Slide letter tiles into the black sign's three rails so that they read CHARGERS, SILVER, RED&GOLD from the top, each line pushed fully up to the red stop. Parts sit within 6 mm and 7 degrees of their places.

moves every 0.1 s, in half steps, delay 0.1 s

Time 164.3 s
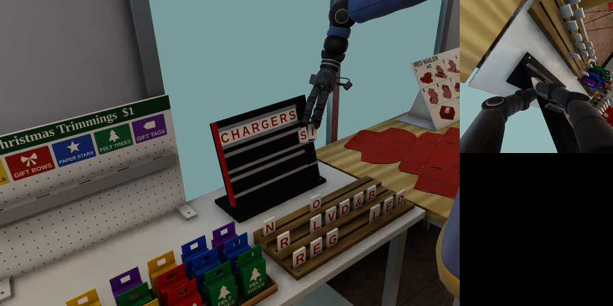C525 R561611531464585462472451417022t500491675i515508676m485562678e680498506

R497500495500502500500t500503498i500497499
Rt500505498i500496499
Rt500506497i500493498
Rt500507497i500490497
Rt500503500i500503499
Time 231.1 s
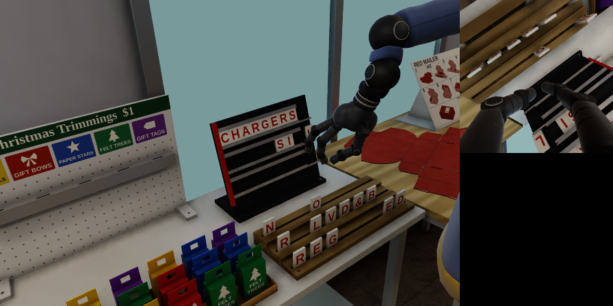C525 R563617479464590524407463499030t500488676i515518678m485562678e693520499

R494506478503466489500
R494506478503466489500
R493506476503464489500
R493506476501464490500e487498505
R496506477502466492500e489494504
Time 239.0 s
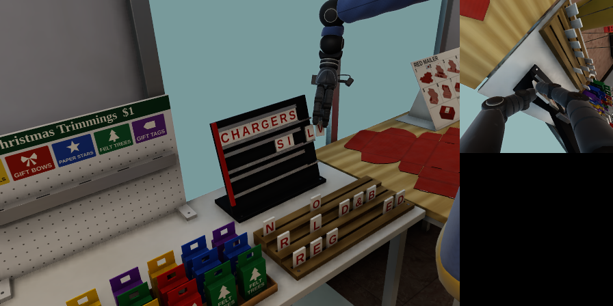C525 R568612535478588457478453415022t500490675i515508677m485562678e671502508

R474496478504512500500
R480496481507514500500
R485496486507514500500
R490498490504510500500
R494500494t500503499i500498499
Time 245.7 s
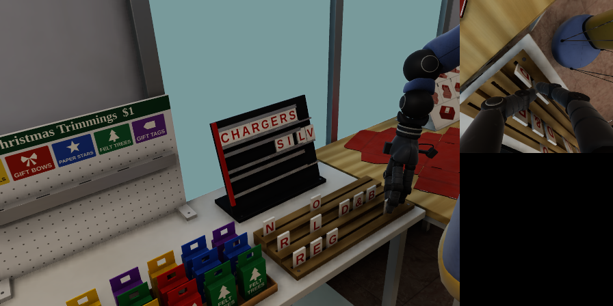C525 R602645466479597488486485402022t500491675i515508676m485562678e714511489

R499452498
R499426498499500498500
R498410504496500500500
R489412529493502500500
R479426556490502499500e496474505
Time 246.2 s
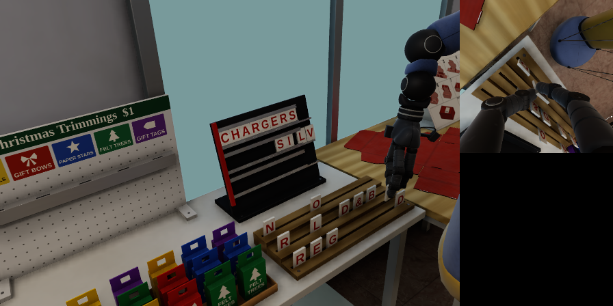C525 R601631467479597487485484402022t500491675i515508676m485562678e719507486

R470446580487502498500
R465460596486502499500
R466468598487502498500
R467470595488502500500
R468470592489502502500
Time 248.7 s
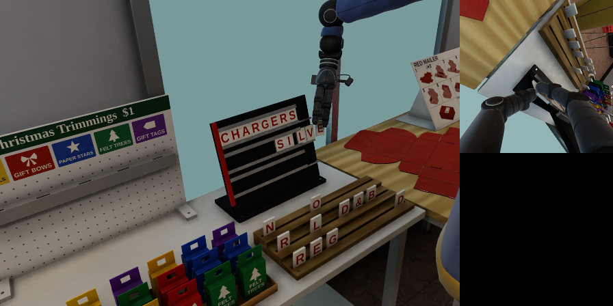C525 R568612536478587456478452415022t500491675i515508676m485562678e670500508

R474496478504510500500
R480496481504514500500
R485498486505514501500
R490498490504510500500
R494498494503506501500
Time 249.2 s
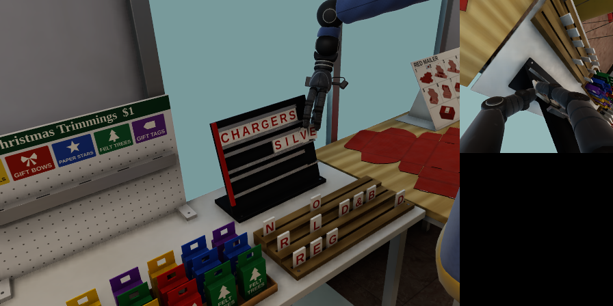C525 R561612531474589462470455416022t500491675i515508676m485562678e673502508

hold
Rt500502499i500498499
Rt500504499i500496498
Rt500506499i500494498
Rt500501501i500505499
Rt500498502i500509499
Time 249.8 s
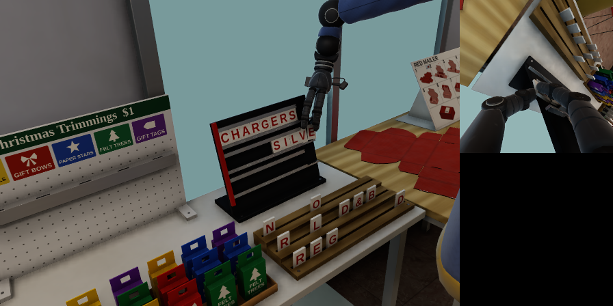C525 R561613531473589463468456416023t500491675i515509676m485562678e674502507

Rt500495502i500509499
Rt500492503i500509499
Rt500496501i500505501
Rt500500499i500501502
Rt500503499i500498503
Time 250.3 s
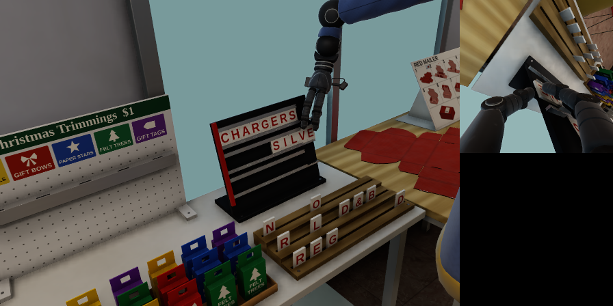C525 R561613531473589463468456416034t500485678i515521676m485562678e674502507

Rt500502499
hold
hold
R510496506
R523492512
R541480495502500499500
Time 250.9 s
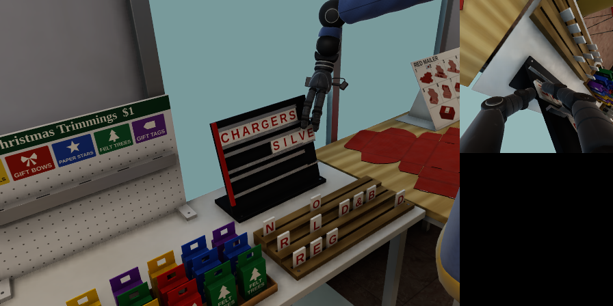C525 R561613532473589463468456416030t500488677i515519678m485562678e674502507

R551468468504498500500e556480484
R545464437504496500500
R525470412506494499500
R494488402506494499500
R466504402506494499500
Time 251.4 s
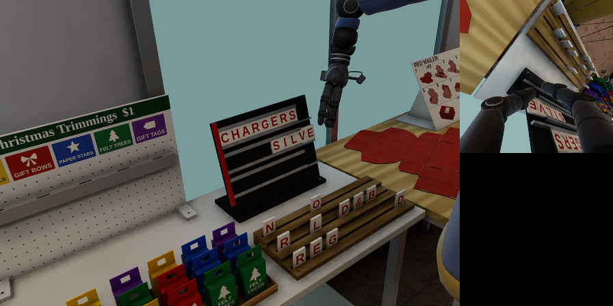C525 R572606521474591467470460413030t500488677i515519678m485562678e689499503

R453516407506494499500
R448518410507496500500e474512510
R450520409505496501500e469512511
R450518409505494501500e458514515
R450518409507494500500e449516516
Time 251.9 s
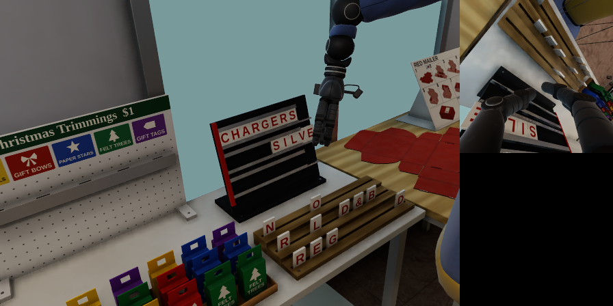C525 R560611496477593472474466409030t500488677i515519678m485562678e684501504

R450518409507496500500e444514516
R447518408507496500500
R450520409507494500500
R448518410507494500500
R450520409507496500500e419520512
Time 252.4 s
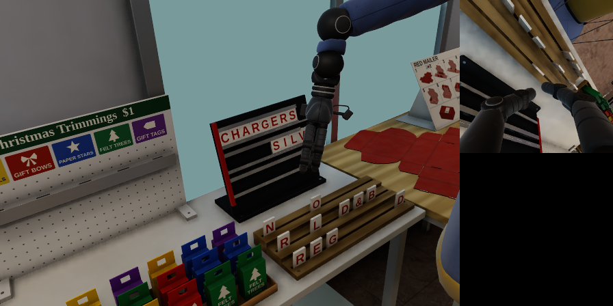C525 R546617471478595478479473406030t500488677i515519678m485562678e666506509

R449520407507496500500e414520510
R448520410507494500500e409526506
R449520412507494500500e404528502
R450524413507496500500e400526498
R460532422507496500500
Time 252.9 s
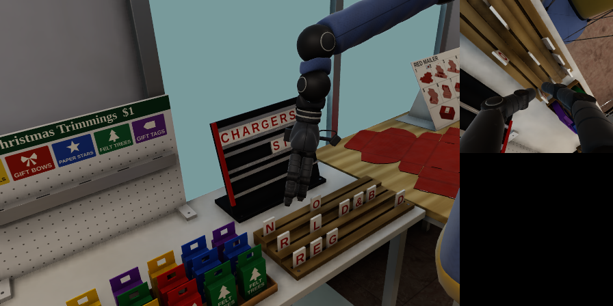C525 R531623447479596484483480403030t500488677i515519678m485562678e639512511

R468540436504496500500
R480538461503498501500
R493532481
R500518493
hold
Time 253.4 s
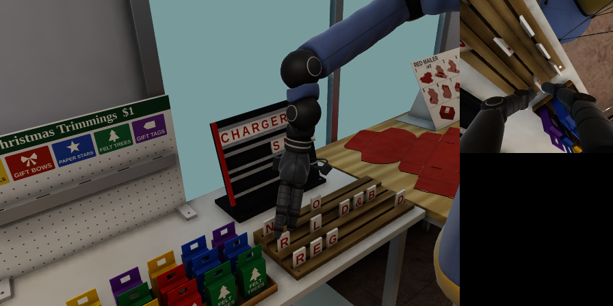C525 R524634433480597487485484402030t500488677i515519678m485562678e621520509

hold
hold
R497510499
R497524499503500501500
R501528497
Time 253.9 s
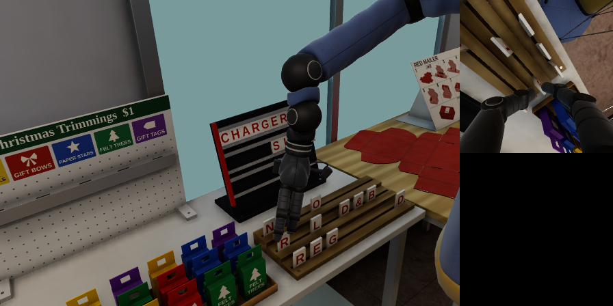C525 R523636433480597487485484402030t500488677i515519678m485562678e621522509

R502524496e506512499
R501518495
R500510493
hold
hold
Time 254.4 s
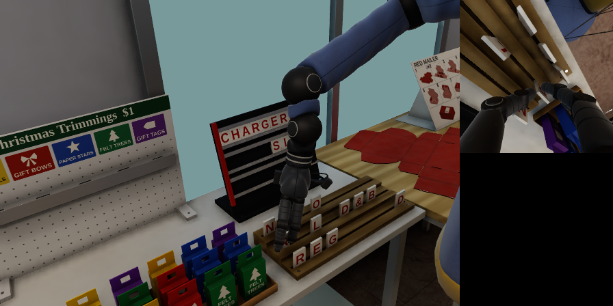C525 R524642433479597488485485402030t500488677i515519678m485562678e621525508

R501498497
hold
hold
hold
Rt500505498i500488497
hold
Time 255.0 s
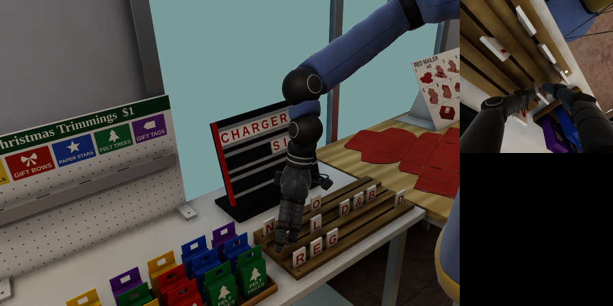C525 R524642433479597488485485402030t500488677i515519678m485562678e621526508

hold
Rt500503498i500491498
Rt500505497i500487496
Rt500506496i500485495
Rt500508495i500484493
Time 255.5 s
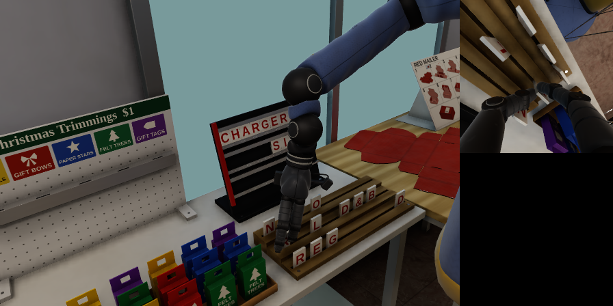C525 R524642433479597488485485402023t500490675i515509677m485562678e621526508

Rt500510495i500483492
Rt500512495i500483491
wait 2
R499474498
R499450498
R504426502498500501500
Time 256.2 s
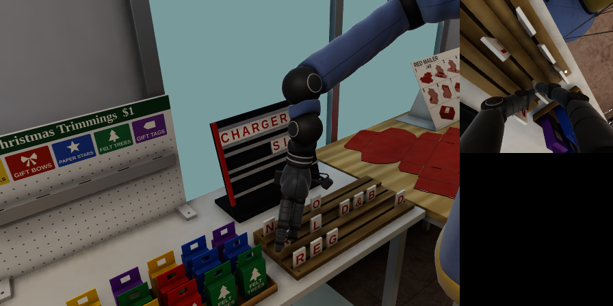C525 R524640433479597488485485402022t500490675i515507676m485562678e621524509

R512414514497500499500t500504499i500498498e533442513
R527424542495502499500t500506499i500497497e571446515
R542448568493502500500t500508498i500495496e605458511
R553468585491502501500i500491495e625470504
R556478590490500499500t500507497i500487494e621480497
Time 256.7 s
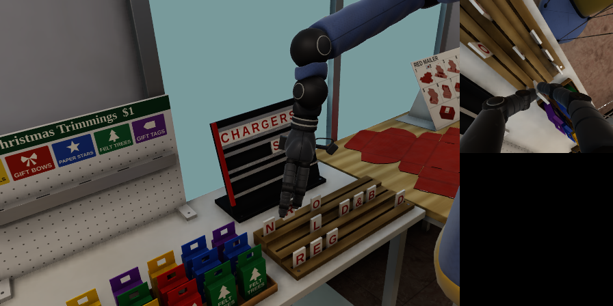C525 R529622442479596485484481403022t500492675i515511676m485562678e635512512

R554482589490500499500t500506497i500483493e609480493
R553480587493502500500
R554480589493502500500
R555482588493502500500
R555482588493502500500e578486483
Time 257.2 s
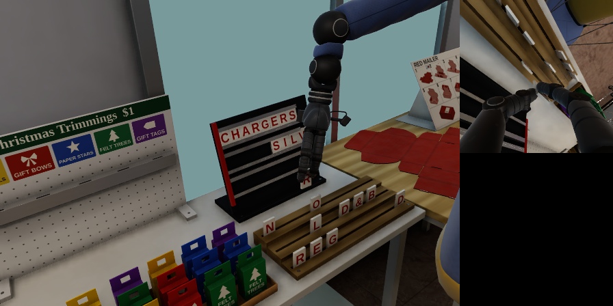C525 R545617467478595476484473405022t500491676i515509676m485562678e665506509

R555482588493502500500e563484485
R554482589493502500500e555484487
R554482589492502498500e547486485
R554480586492502498500e539492487
R554480589493502500500e532488488
